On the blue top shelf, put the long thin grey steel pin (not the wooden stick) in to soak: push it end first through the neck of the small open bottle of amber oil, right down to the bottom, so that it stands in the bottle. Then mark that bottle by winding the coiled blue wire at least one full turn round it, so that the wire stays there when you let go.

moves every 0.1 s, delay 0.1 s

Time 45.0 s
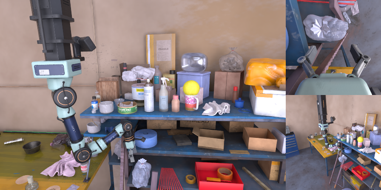C514 R478678539518598499491501400096e404645504

hold
B499503499
B498511496
B495522492
B493534489
B490544485
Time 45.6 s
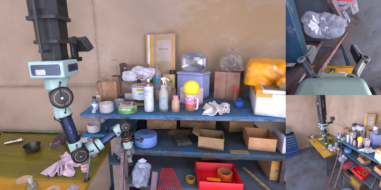C514 R471677537518598499489501401096e396645503

B489553482
B488560479
B487564478
B486568477
B486567477
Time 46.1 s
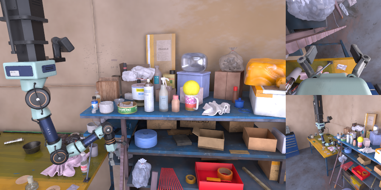C514 R441678529517598498481501402096e365645501

B487566477
B487563478
B488559479
B490550482
B492541486
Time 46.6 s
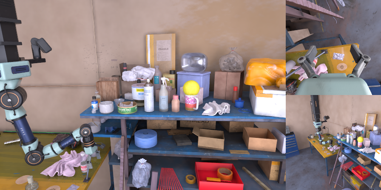C514 R411678524517598496474501404096e333645502

B493532489
B495522492
B497510496
hold
hold
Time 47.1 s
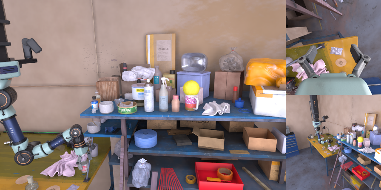C514 R402678523517598496471501404096e323645502

hold
hold
hold
R500498500
R500492500e500492500
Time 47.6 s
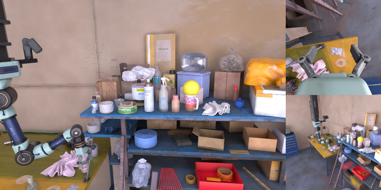C514 R402677523517598496471501404096e323645502

R500486500e500485500
R500480500e500479500
R500476500e501479500
R500473500e502478501
R500475500e501478500
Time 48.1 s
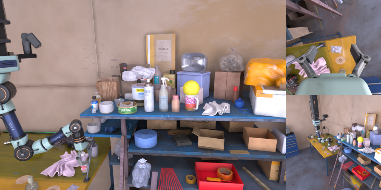C514 R402666523517598496471501404096e323635502

R500479500e500478500
R500480500e500478500
R500479500e500478500
R500478500e500478500
R500479500e500479500
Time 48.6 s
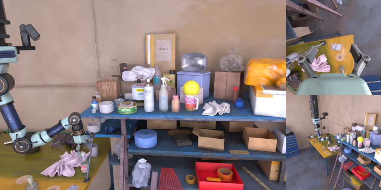C514 R402655523517598496471501404096e323623502

R500479500e500479500
R500478500e500479500
R500478500e500479500
R500479500e500478500
R500480500e500479500
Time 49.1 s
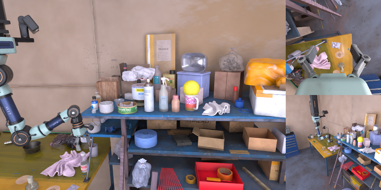C514 R402644523517598496471501404096e324612502

R500480500e499479500
R500484500e498479499
R500491500e498485499
hold
hold
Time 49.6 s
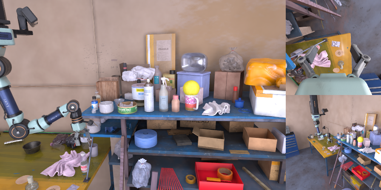C514 R402637523517598496471501404096e323604502

hold
R500499500
hold
R497500501500501500500
R492502504500502500500
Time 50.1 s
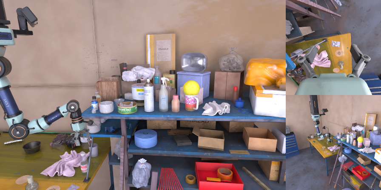C514 R402637523517598496471501404096e323604502

R483506509500505501500
R472509515501509502500
R461512520501514502500
R452514524501518501500
R449513524501522501500
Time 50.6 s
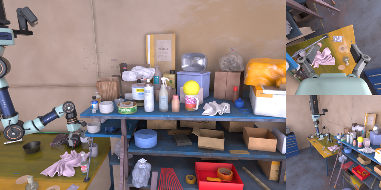C514 R386642532515599493453501412096e313605499

R449511523502525500500
R453509523503528498500
R456506523504530497500
R465503523505531496500
R471500525506532496500
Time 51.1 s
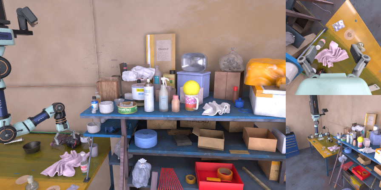C514 R362646544516598490416508446096e306605492

R479497528507532495500
R484494532508532494500
R488492536510532495500
R492489539512532495500
R494486543513532495500
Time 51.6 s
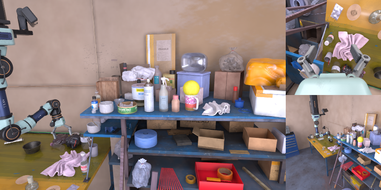C514 R355643561522597494403522503096e310605498

R496483546513531496500
R498481548514530497500
R500477550515530497500
R500474550516530497500
R501471550516528498500
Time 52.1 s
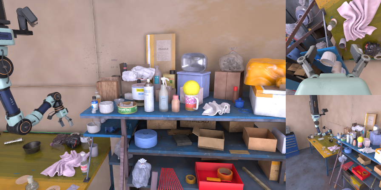C514 R354632586529596504422521559096e316603516

R501468550516527500500
R503465548516526500500
R503463547516525501500
R504461546516524501500
R505458544516523502500
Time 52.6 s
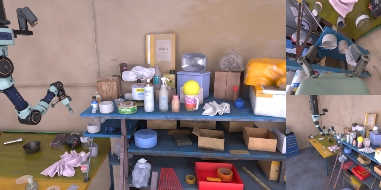C514 R356614611534593515459500591096e320596537

R505455543517523502500
R506454539516521502500
R506452537516521503500
R507452535515519503500
R506456530513517503500
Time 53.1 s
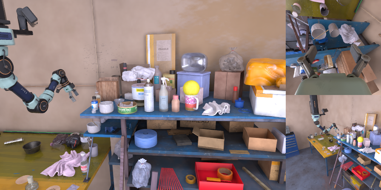C514 R360589632539588526498472596096e323583556

R505464523511513502500
R504475515508509502500
R502487508505505501500
R501495503
hold
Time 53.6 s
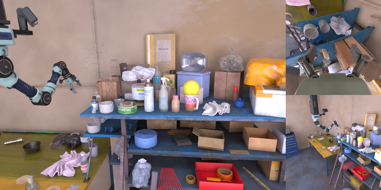C514 R362578639541586531513461591096e325576563

hold
hold
R505505499499500500496
R511511499497499501466
R521521497494498502500
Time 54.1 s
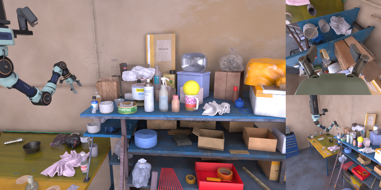C514 R364580639540587530512463592084e326576562

R529528496492497503460
R533532496491496503460
R532532496491496503473
R524524496493497502500
R516516497496498502500
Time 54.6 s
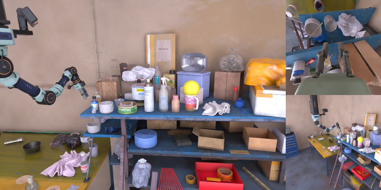C514 R379595637534592518509478597030e334574561

R508507499
R502502500
hold
hold
R501502501
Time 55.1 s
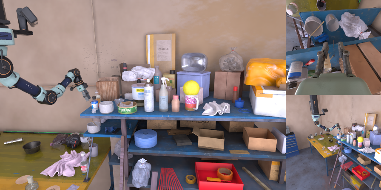C514 R381597636533593518508479597030e335574561

R502506501500500500493
R504511502
R505516503500500500487
R506518504
R505517503
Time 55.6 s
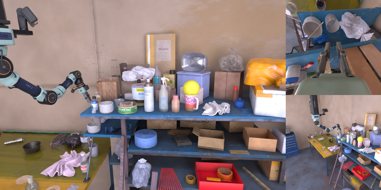C514 R383603638533593517508479597017e336574561

R504513502
R502509501
R501504501
hold
hold
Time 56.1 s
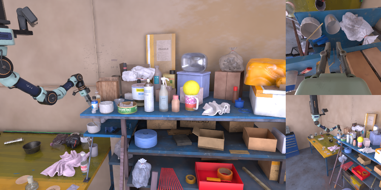C514 R384607638533593517508479597017e336574560

R500500500500500500483
hold
hold
hold
hold
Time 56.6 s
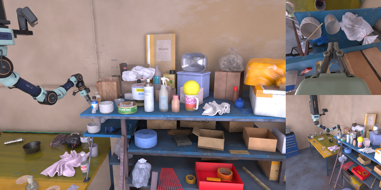C514 R384607638533593517508479597001e336574560

hold
hold
hold
R500496500
R500489500
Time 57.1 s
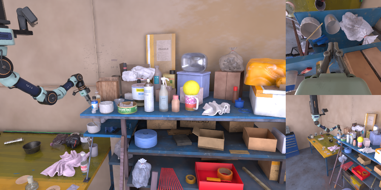C514 R384607638533593517508479597001e336574560

R500478501504501503500
R500468502508502507500
R502456502514503513500
R503448502518503517500
R506445501521504520500
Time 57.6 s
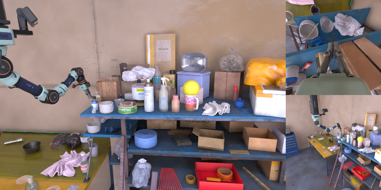C514 R384588639520592534516463591001e342572560

R507445501523506522500
R510445500524508523500
R511448500523510523500
R513450500523512523500
R515452499522513523500
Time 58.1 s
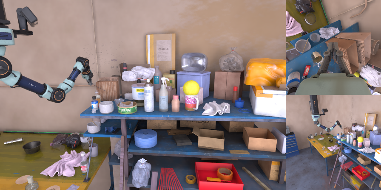C514 R389561639497573568548441566001e355568554

R515459496520515522500
R514464494519517522500
R513470492518518523500
R513475490516519523500
R513480488514521524500
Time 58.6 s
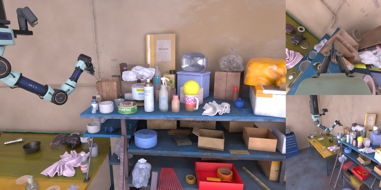C514 R396543636498546589583451527001e360572547

R513484487513522523500
R513489486511522523500
R513493486508522523500
R512497486506520522500
R510499486505518519500
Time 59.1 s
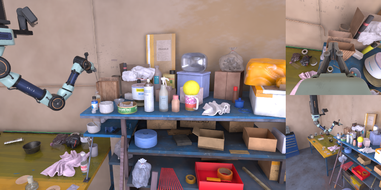C514 R402538628517532593598488486001e357578541

R507500489503513513500
R504500493502508508500
R502500497501504504500
hold
hold
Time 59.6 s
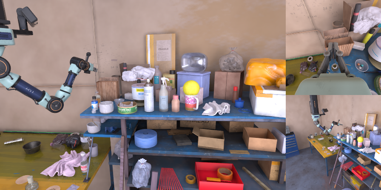C514 R404538625526532591596503472001e356580540

hold
R501503499
R501507499
R501515499
R500522500
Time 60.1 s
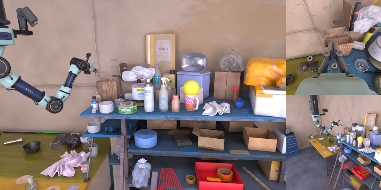C514 R405541624526532591596503472001e354582539

R500530499
R499535500
R499538500
R499538500
R499536499
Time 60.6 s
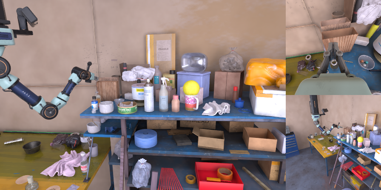C514 R405558624525532591596503472001e347590532

R499534500
R499526500
R500517500
R500508500
R500502500
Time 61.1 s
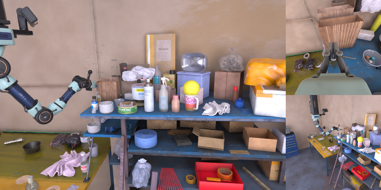C514 R404570624526532591596503472001e342594528

hold
hold
R500501500
R500504500
R500506500
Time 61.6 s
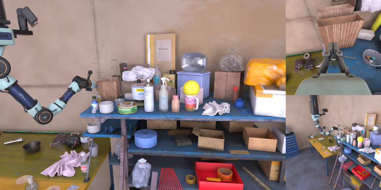C514 R404571624526532591596503472001e342594527

R500506500
R500506500
R500500500
hold
hold
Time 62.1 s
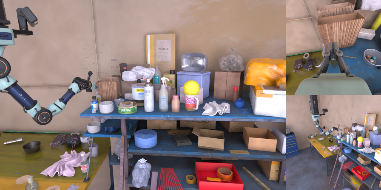C514 R404572624526532591596503472001e342594527

hold
hold
hold
hold
hold
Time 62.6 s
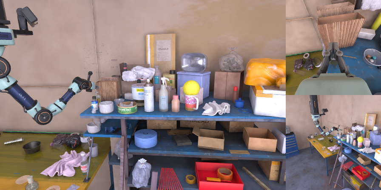C514 R404572624526532591596503472001e342594527

R501500500500500500511
hold
R500498499500500500526
R499492499
R499485498
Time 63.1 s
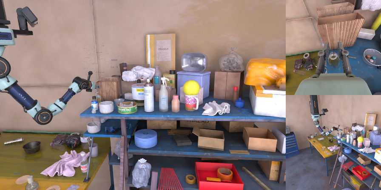C514 R404571624526532591596503472028e342594527

R497476499499500500500
R493469501497500501500
R486465506494498501500
R480465511490497501500
R473466517487496502500
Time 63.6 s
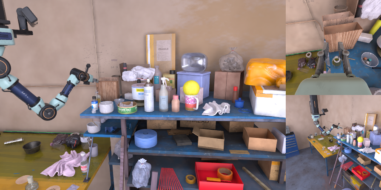C514 R399556626523540589596502474028e348587536

R467467522484495502500
R463467525483494502500
R464468524483494503500
R468472521484495503500
R472475519486495502500
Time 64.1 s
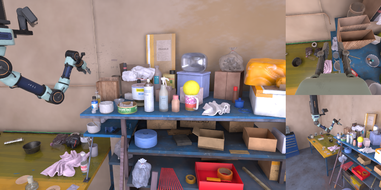C514 R382539638513564576598500482028e351566559

R480483513490497501500
R488489508494498501500
R494495503
hold
R500500500
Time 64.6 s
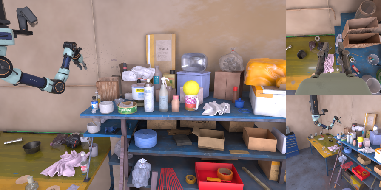C514 R376534642510572569599500486028e349557566

hold
hold
B500498500
B500494500
B501488500
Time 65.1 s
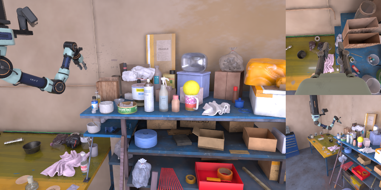C514 R377534642510571569599500486028e350557566

B501483500
B501479500
B502475500
B502469500
B502465500
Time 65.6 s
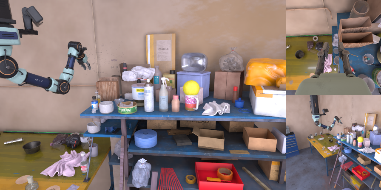C514 R388534639510571569599500486028e362557563

B502460500
B503457500
B503452500
B503449500
B503445500
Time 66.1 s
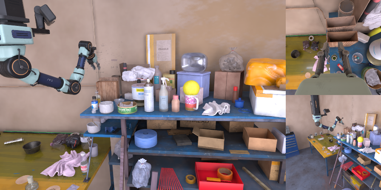C514 R411534632510571569599500486028e384557557

B503443500
B504438500
B504436499
B504432500
B504430500
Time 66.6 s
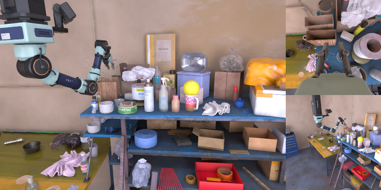C514 R442534624510571569599500486028e415557548

B504428500
B505427500
B505426500
B504425500
B504423499
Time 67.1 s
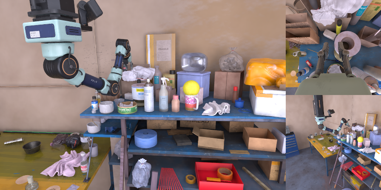C514 R479534613510571569599500486028e453557537

B505422500
B505423500
B505421500
B504422500
B504423500
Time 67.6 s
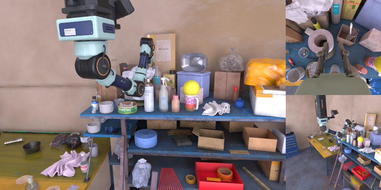C514 R519534602510571569599500486028e492557526

B505423500
B505425499
B505426500
B504427500
B504430500
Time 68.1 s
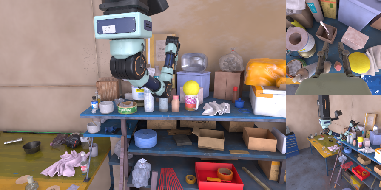C514 R557534591510571569599500486028e530557516

B504433500
B504434500
B504436500
B503439500
B503444500
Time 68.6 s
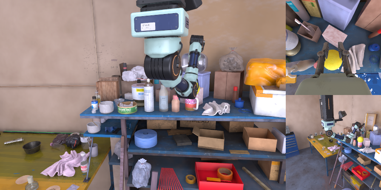C514 R589534582510571569599500486028e563557506

B503448500
B503452500
B503455500
B503459499
B502462499
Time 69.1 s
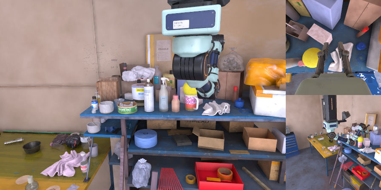C514 R614534575510571569599500485028e587557499

B502468500
B502472500
B501477500
B501481500
B501486500
